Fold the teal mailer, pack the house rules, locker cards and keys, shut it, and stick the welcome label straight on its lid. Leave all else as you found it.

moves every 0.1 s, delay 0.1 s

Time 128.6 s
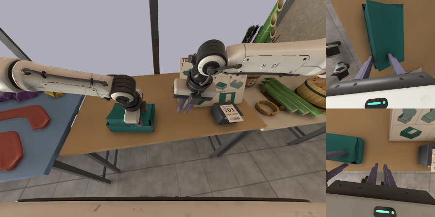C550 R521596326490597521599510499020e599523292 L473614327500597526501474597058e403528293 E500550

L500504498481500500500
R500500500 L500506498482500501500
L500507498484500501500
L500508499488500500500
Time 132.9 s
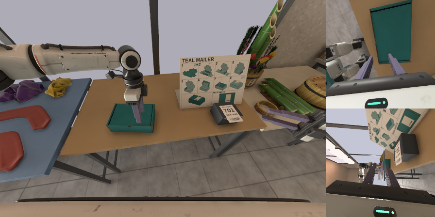C550 R609597321411506545502599489032e636546242 L473607326500599489501511599058e409528296 E500550

R494540504501500500500e486528525
R487537506e485525520
R477526512
R470514516
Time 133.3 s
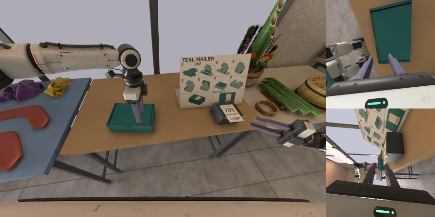C550 R606613322411505545501600490032e630556253 L473606326500599489501511599058e409527296 E500550

R471506514
R478502511
R489501506
R497500502
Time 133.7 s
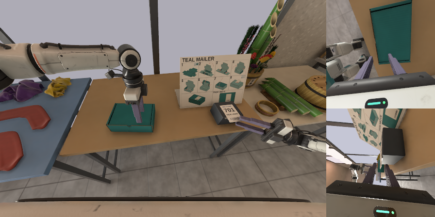C550 R595617328411506545501599490032e629557256 L473606326500599489501511599058e409527296 E500550

hold
hold
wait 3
R501501500
hold
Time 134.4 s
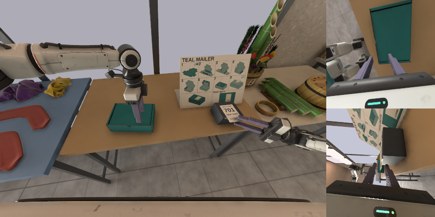C550 R594617329411506545501599490032e629557256 L473606326500599489501511599058e409527296 E500550

R500500500
hold
R500500500500500500468 L500500500500500500468
R500500500
hold
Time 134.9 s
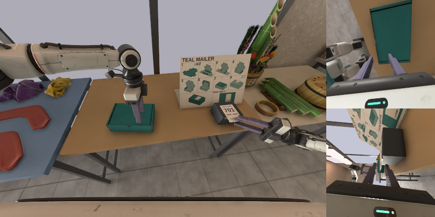C550 R594618329411506545501599490032e629557256 L473606326500599489501511599058e409527296 E500550

hold
hold
hold
R500499499 L500500504500498500500
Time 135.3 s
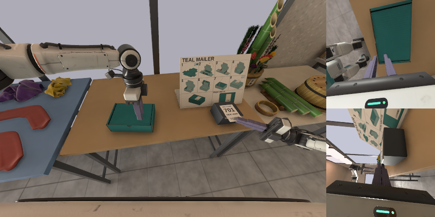C550 R594617329411505545501600491000e629557256 L473606326500599489501511599026e409527296 E500550

R498479497 L498498522501485501500
R493458494 L496496542502471502500
R475458491500502500500 L495495551502464502500
R456470490500503500500 L495495552502463502500e525499508
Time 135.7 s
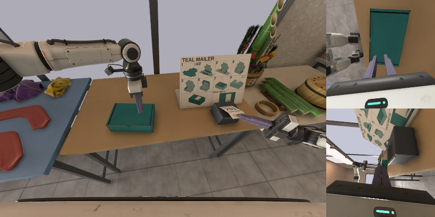C550 R592606327411506546501599490000e633549250 L472605338501600491472509596026e412528297 E500550

R446480491500502500500 L495495553503464502500
R443487491500502500500 L493493552504464502500
R442491491500502500500 L489491543503463502500
R442494490500502500500 L485487531503464502500
